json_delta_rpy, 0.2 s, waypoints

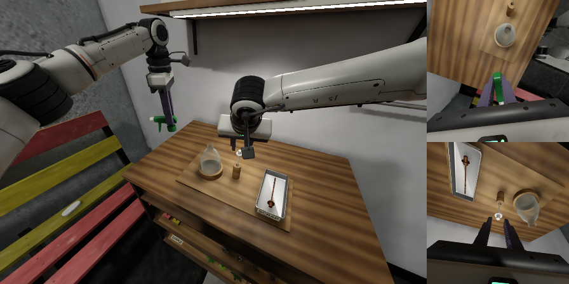R 557 -12 177, 52 -2 -85, 4 100 0, 34. L 603 255 238, 0 0 -100, -97 -22 0, 20. Base. Head 10 36. Camera 156 15 487, 79 14 -59, 17 -99 0

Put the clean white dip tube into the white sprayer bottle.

{"right": {"position": {"x": 5.3, "y": -0.7, "z": -11.1}, "rotation": {"roll": 0.1, "pitch": -0.2, "yaw": 0.0}}, "left": {"position": {"x": -0.1, "y": -0.1, "z": 0.0}, "grip": 0.00}, "head": {"pan": 0.1, "tilt": 0.0}}
